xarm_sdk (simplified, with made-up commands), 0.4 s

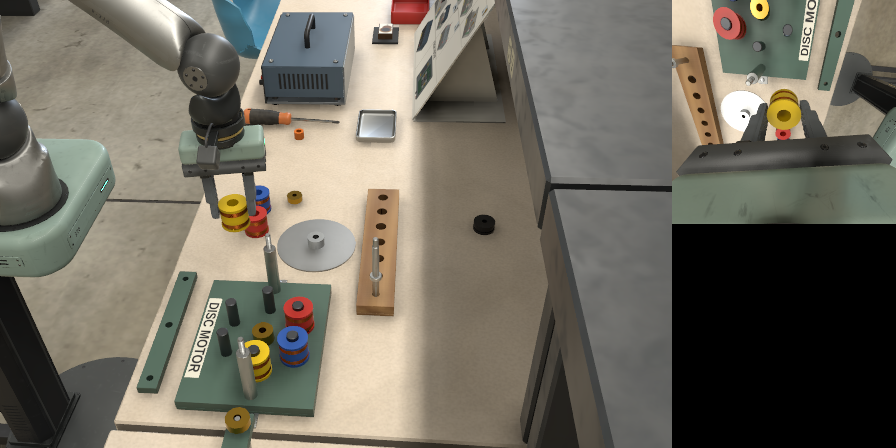R 475 -153 160, 0 0 -100, -98 -17 0, 41. Camera 726 -932 782, -10 76 -64, 99 10 -4
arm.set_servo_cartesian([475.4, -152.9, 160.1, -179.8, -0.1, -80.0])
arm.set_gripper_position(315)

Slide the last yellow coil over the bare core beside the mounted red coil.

arm.set_servo_cartesian([520.3, -211.5, 182.2, -179.8, -0.1, -79.9])
arm.set_gripper_position(238)
